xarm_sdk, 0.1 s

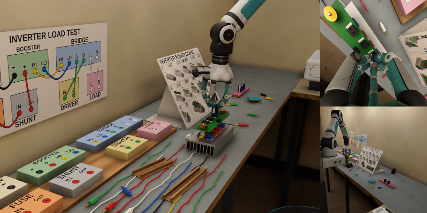R 429 423 139, 1 0 -100, -1 -100 0, 18, tips 0 -16 145, 16 -5 146, 10 14 146, -10 14 146, -16 -5 145. Base. Camera 37 1657 523, 43 -85 -30, -89 -46 5
arm.set_servo_cartesian([429.2, 423.2, 139.3, -179.7, -0.3, -0.3])
arm.set_gripper_position(95)
arm.move_thumb(0.0, -16.3, 145.2)
arm.move_index(15.6, -5.5, 145.7)
arm.move_middle(10.0, 13.6, 146.1)
arm.move_ring(-10.0, 14.1, 145.9)
arm.move_little(-16.4, -5.4, 145.4)
base.move(0.0, 0.0, 0.0)

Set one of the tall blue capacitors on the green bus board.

arm.set_servo_cartesian([429.2, 423.0, 135.7, -179.8, -0.3, -0.3])
arm.set_gripper_position(15)
arm.move_thumb(0.0, 5.9, 130.2)
arm.move_index(-14.8, 6.2, 121.2)
arm.move_middle(-8.7, -14.4, 120.9)
arm.move_ring(7.9, -14.4, 120.6)
arm.move_little(14.7, 6.4, 120.4)
base.move(-0.1, 0.2, 0.0)
